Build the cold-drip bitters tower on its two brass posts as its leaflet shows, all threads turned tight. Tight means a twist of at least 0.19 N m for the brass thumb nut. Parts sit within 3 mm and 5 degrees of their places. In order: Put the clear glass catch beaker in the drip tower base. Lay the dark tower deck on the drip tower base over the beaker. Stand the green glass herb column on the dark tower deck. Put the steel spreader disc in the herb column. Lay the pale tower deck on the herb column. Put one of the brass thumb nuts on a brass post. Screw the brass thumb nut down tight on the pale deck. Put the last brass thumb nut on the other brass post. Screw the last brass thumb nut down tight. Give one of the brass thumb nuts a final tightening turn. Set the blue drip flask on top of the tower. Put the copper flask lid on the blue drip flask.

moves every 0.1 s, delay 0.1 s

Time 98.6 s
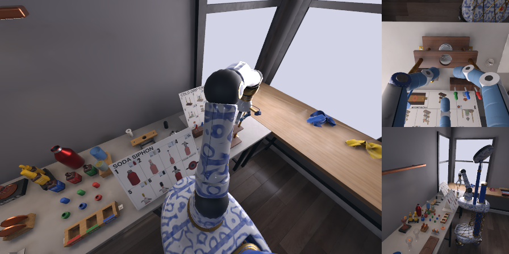C548 R568633382500600499400500495047t500482646i518511646m452527647e521545322

Rt500504500i496498500
Rt500504500i496498500
Rt500504500i496498500
Rt500504500i496498500
Rt500504500i496497500
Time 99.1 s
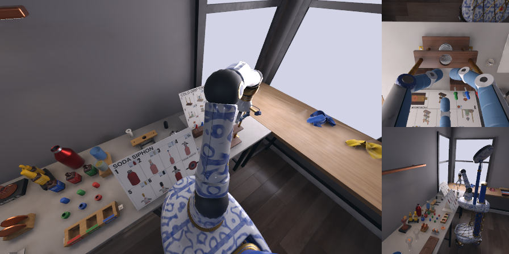C548 R568633382500600499400500495039t500487646i513508646m452527647e521545322

Rt500504500i496497500
Rt500504500i496497500
Rt500504500i496498500
Rt500504500i496498500
Ri495497500
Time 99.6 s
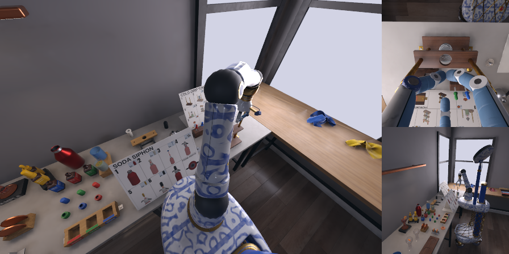C548 R568633382500600499400500495031t500493647i508505647m452527647e521545322

Rt500502499i497498498m504498500
Rt500501500i498498499m501500500
Rt500502500i497497499m505498500
Rm504498500
Rm504497500
Rm504497500
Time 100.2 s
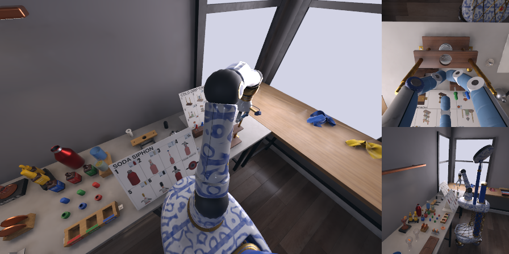C548 R568633382500600499400500495027t500494648i507505648m457525647e521545322

Rm504497500
Rm504498500
Rm505498500
Rm505498500
Rm504498500
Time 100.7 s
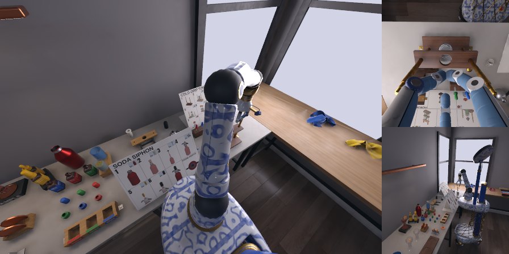C548 R568633382500600499400500495022t500494648i507505648m463521647e521545322

Rm504497500
Rm504497500
Rm504497500
Rm505498500
Rm505498500
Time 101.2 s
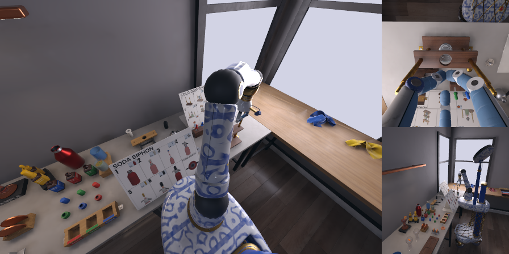C548 R568633382500600499400500495018t500494648i507505648m469518647e521545322

Rm505498500
Rm504497500
Rm504497500
Rt500500499i499499498m507496500
R498492499500501500500t500489499i508504498m511494500
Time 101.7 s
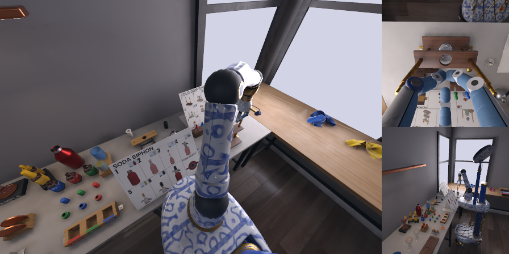C548 R568633382500600499400500495012t500494648i507505648m477514647e521545322

R494480498501502500500t500484499i513507498m504498500
R483470495502505501500t500481500i516509500m496502500
R468466491502509502500t500482500i517509501m489506500
R454469488502512503500t500482500i517509501m485508500
R444477487502514503500t500482500i516509500m484509500
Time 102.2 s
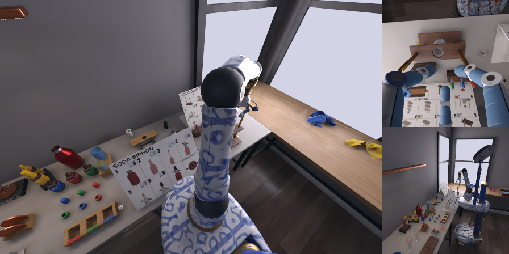C548 R559621380499600502400499504042t500470647i525514647m475514647e518540314

R438486486502514502500t500487500i512507500m488507500
R436492487501512501500i508505499
R436496487500511501500
R436499488499510501500
R435500488499510501500
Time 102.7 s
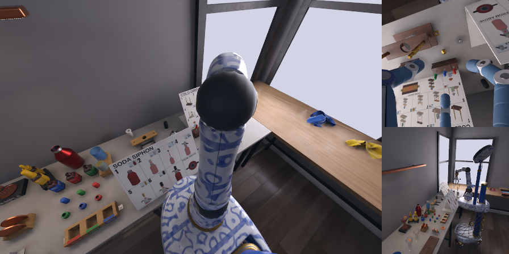C548 R524615372498600505404497528075t500454647i540523646m461522647e514533291

R434501488500510500500
R434502488500509500500
R436504488499509500500
R436504489499509500500
R435505488500508500500
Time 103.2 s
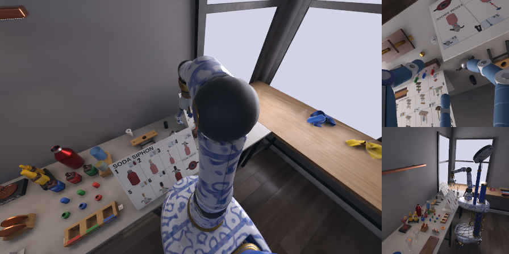C548 R491616366501600504410499544076t500454647i540523646m461522647e512532287

R435506488500508500500
R436507487500509500500
R436508487499509501500
R436509486500508501500
R437511486500508501500
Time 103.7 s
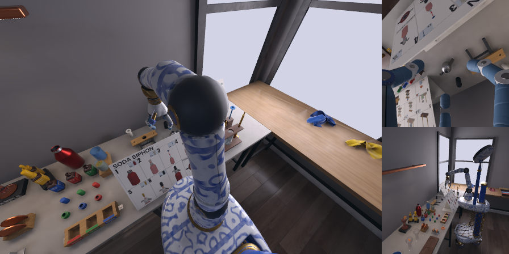C548 R458620359503600504418500557076t500454647i540523646m461522647e501535292

R437513485500509501500e466510507
R438515484500509501500
R439516483501509502500
R441517483501509502500
R441519483500509502500
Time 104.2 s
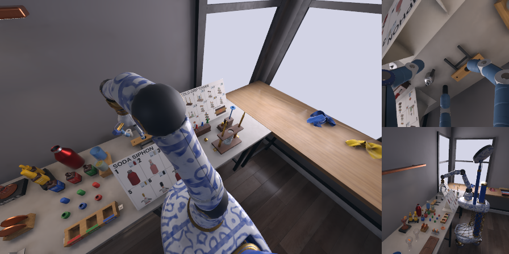C548 R429627351503600504427499569076t500454647i540523646m461522647e486539295

R441522482500508503500
R442524482501508503500
R443526481501509503500
R445527481501509503500
R444529481501509504500
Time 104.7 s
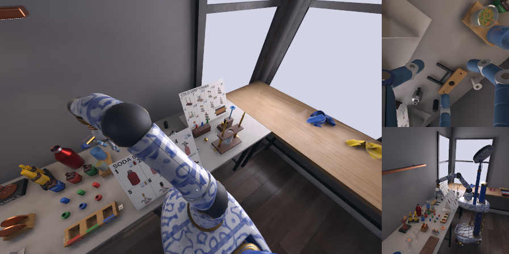C548 R399639341501600505439497579076t500454647i540523646m461522647e466551297

R445530481501508504500
R449531482500508503500
R452533484500507503500
R463531489501506503500
R477528495
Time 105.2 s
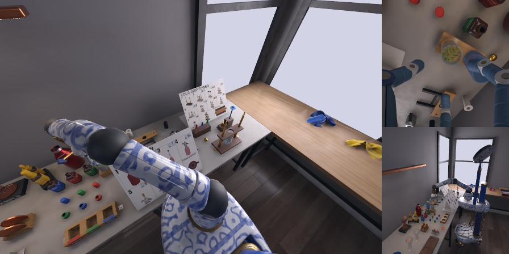C548 R373655331498600505451494587076t500454647i540523646m461522647e448571296

R491518500500501502500
R497508501
hold
hold
hold
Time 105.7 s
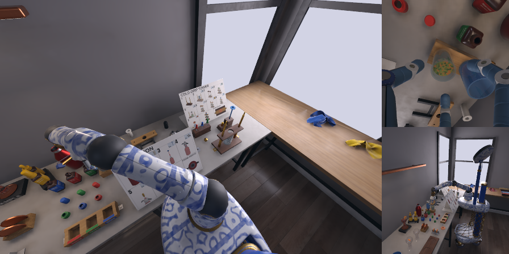C548 R368661330496600506453493588076t500454647i540523646m461522647e443578296

hold
hold
R501499501
hold
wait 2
R502510500t500504499i497498500m503498499
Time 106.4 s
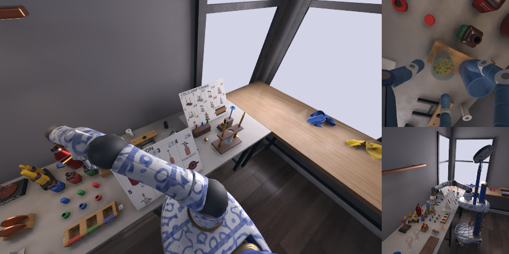C548 R369661331496600506453493588076t500454647i540523646m461522647e444578296

R503519501t500505499i496498500m505498499
R502523501t500505500i496498500m504498500
R501521501500501500500t500505500i496498500m504498500
R501517501t500504500i496498500m504498500
R500512501t500505500i496497500m504498500
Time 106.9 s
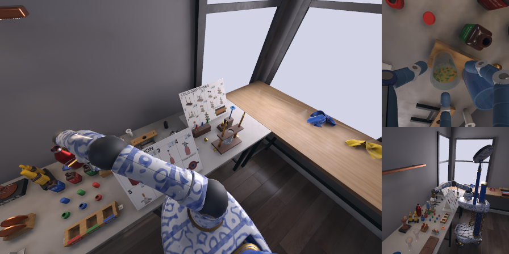C548 R370669331497600506453493588065t500460646i536521646m465520646e442581296

R500506500t500505500i496497500m504498500
Rt500504500i496498500m504498500
Rt500505500i496498500m504498500
Rt500504500i496498500m504498500
Rt500504500i496498500m504497500
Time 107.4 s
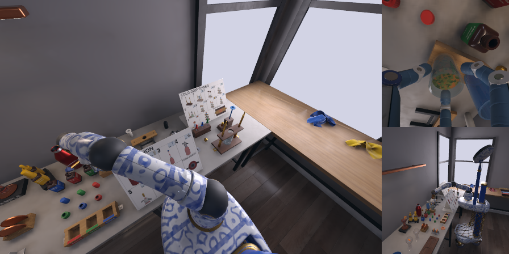C548 R370673331496600506454493588050t500468646i530517646m472517646e442582297

Rt500499500i496498500
Rt500501500i499500500m500499500
Rt500504499i496498499m504498499
R500498500t500509497i492495497m508496497
R500493500t500510497i489493496m512494496
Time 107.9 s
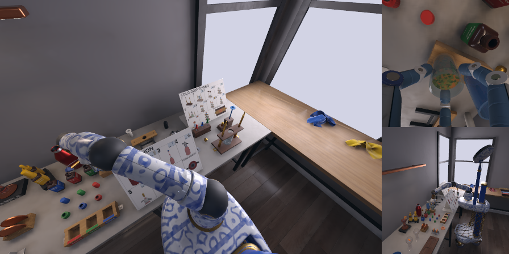C548 R370673331496600506454493588047t500469647i528516647m473516647e442582297

R500485500m511493496
R500480500
R501476501
R505473503
R512470506501500500500
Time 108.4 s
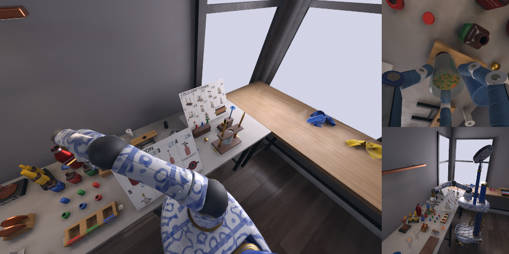C548 R370665331496600506454493588045t500470646i527516646m474516646e443579296

R525469513501500501500
R538468521501500502500e528459498
R548471527502500502500
R553474529502500501500
R555477530502500501500
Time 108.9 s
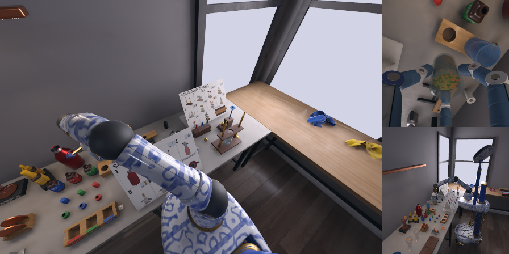C548 R384650339493599508454490588045t500470646i527515646m474515646e455562296

R554480529502500501500
R556481529502500501500
R557483528501499501500
R558484527
R558485526500499500500
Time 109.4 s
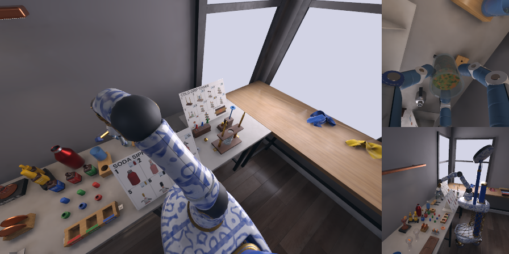C548 R415639356489599511453485587045t500470646i527515646m474515646e478544298

R558487524
R560487524501499499500
R560488523
R560489523500498499500
R560490523
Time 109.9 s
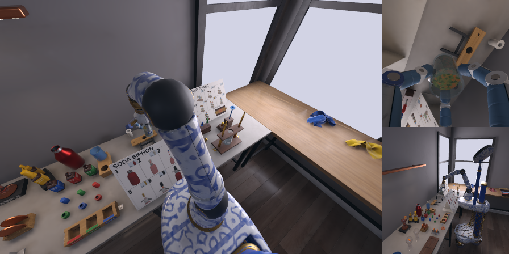C548 R446632368489599512452484586045t500470646i527515646m474515646e494538298

R560490522499498499500
R561491521499498498500
R561491521
R560492520500499498500
R561492520500498498500
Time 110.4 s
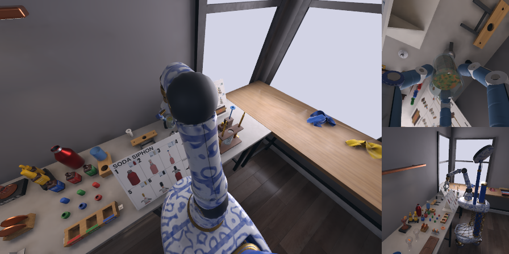C548 R474628379489599510449486585045t500470646i527515646m474515646e502536299

R562493519499498498500
R562494518499498498500
R562494517
R562495515500499499500e507506517
R564496514499499498500
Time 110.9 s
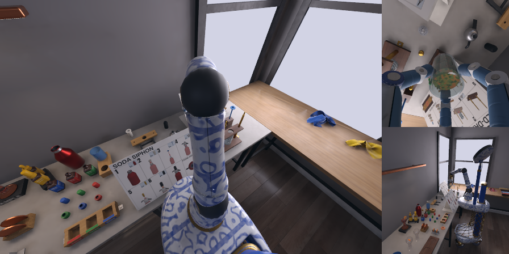C548 R509624389491599509446488583045t500470646i527515646m474515646e508538307

R563498512499499498500
R564500508
R564503503500500499500
R563508495499500498500
R559514488499501498500
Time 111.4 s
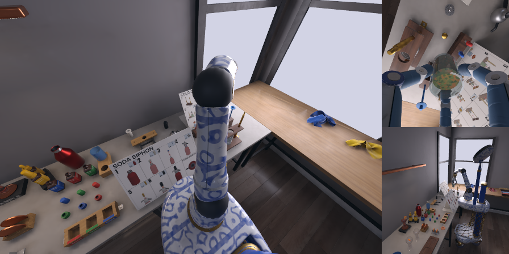C548 R542625393492599507444490582045t500470646i527515646m474515646e516542318

R553520483499502498500
R546524482500502498500
R531526487500502499500
R516523493
R505514497
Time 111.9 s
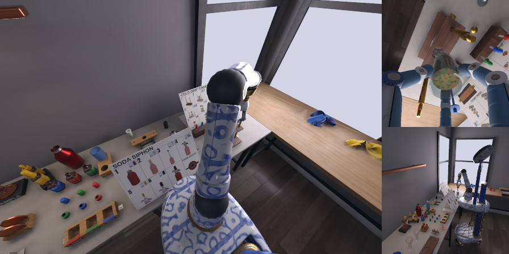C548 R564635387494600506446491584045t500470646i527515646m474515646e523545321

R501505499
hold
hold
R499506500499500499500
R499512500m510492496
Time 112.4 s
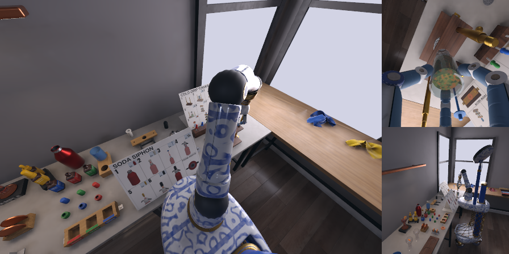C548 R566639386495600506447492584045t500470646i527515646m474515646e523546322

R500515500499500499500
R500515500
R500515500
R500513500
R500510500
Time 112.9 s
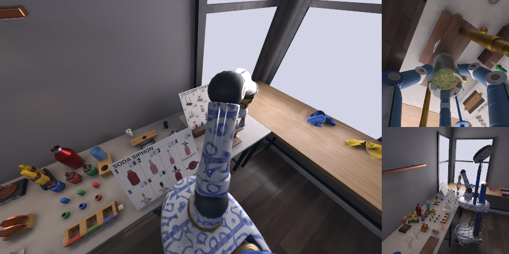C548 R566647386496600505447494584045t500470646i527515646m474515646e524548326

R500508500
hold
hold
hold
hold
hold
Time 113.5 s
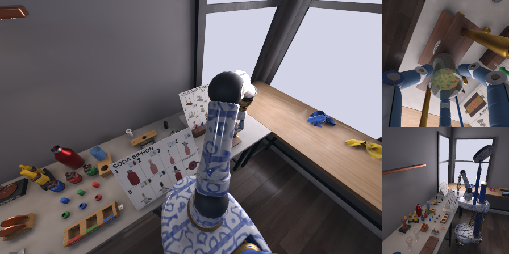C548 R566649386496600505447494584045t500470646i527515646m474515646e524549326

R500501500
hold
R500501500
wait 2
Rt500504499i495497499m505497499
Rt500499500i500500501m501500500
Ri501500500m499500500
Rt500499500i501501500m499501500
Rt500498500i502501500m498501500
Rt500497500i502501500m498501500
Rt500494500i505503500m495503500
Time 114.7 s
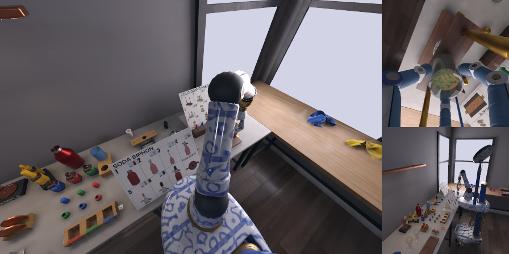C548 R566650386496600505447494584049t500468647i529516647m472516647e524549327

Rm495503500
Rt500496500
hold
R500494499
R500485499
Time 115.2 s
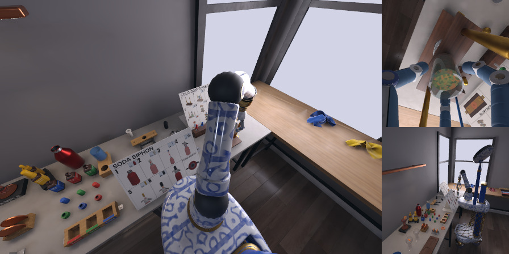C548 R566650386496600505447494584061t500461647i533519647m466519647e524548326

R501478499
R501477499
R501482500
R500491500
hold
